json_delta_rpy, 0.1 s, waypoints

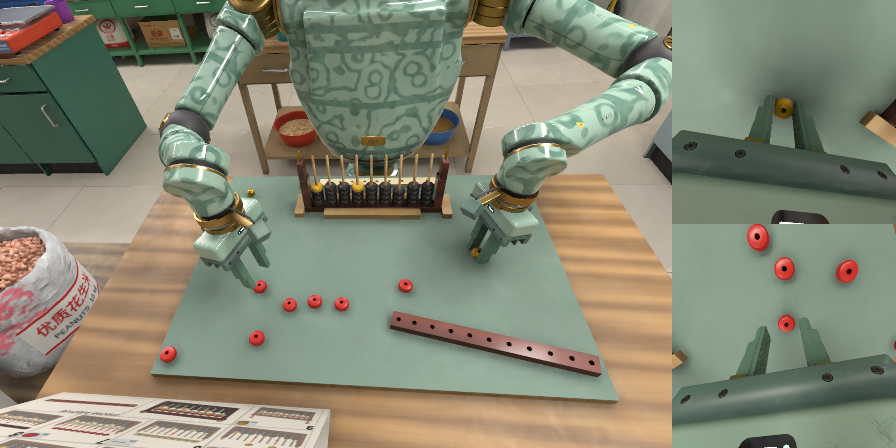R 551 -197 70, 5 15 -99, 94 -34 -1, 36. L 468 194 31, 6 -17 -98, -94 -34 0, 23. Base. Camera 902 6 563, -68 -11 -73, -8 99 -8

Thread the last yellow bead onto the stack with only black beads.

{"right": {"position": {"x": 0.0, "y": -0.8, "z": 0.4}, "rotation": {"roll": 0.5, "pitch": 0.1, "yaw": 0.0}}, "left": {"position": {"x": -1.5, "y": -2.0, "z": 6.4}, "rotation": {"roll": -0.1, "pitch": -0.1, "yaw": 0.2}, "grip": 0.00}, "base": {"forward": -0.6, "left": 0.0, "turn_left": 0.0}}
